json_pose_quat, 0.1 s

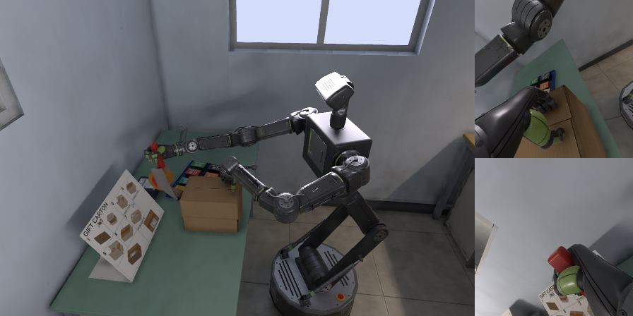R 838 -137 385, 62 78 4, 78 -62 1, 0, tips 17 61 100, 20 37 75, 5 33 74, -9 27 72, -19 28 72. L 471 -70 207, 0 -1 -100, 13 99 -1, 43, tips 15 -19 124, 21 -76 125, 4 -79 125, -13 -80 122, -28 -82 109. Base. Camera 712 1084 1177, -19 -80 -57, -97 23 -1
{"right": {"position": [0.838, -0.137, 0.385], "rotation": [0.312, -0.621, -0.304, -0.651], "gripper": 0.000, "thumb": [0.017, 0.061, 0.100], "index": [0.020, 0.037, 0.075], "middle": [0.005, 0.033, 0.074], "ring": [-0.009, 0.027, 0.072], "little": [-0.019, 0.028, 0.072]}, "left": {"position": [0.471, -0.070, 0.207], "rotation": [0.002, 0.066, 0.998, -0.004], "gripper": 0.043, "thumb": [0.015, -0.019, 0.124], "index": [0.021, -0.076, 0.125], "middle": [0.004, -0.079, 0.125], "ring": [-0.013, -0.080, 0.122], "little": [-0.028, -0.082, 0.109]}, "base": [0.000, 0.000, 0.000]}

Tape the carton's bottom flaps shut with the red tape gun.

{"right": {"position": [0.840, -0.132, 0.380], "rotation": [0.310, -0.625, -0.305, -0.649], "thumb": [0.022, 0.081, 0.075], "index": [0.020, 0.036, 0.065], "middle": [0.005, 0.033, 0.069], "ring": [-0.009, 0.027, 0.067], "little": [-0.016, 0.028, 0.065]}, "left": {"position": [0.472, -0.068, 0.199], "rotation": [0.001, 0.066, 0.998, -0.003], "gripper": 0.048, "thumb": [0.015, -0.016, 0.124], "index": [0.021, -0.078, 0.125]}, "base": [0.000, 0.000, -0.001]}
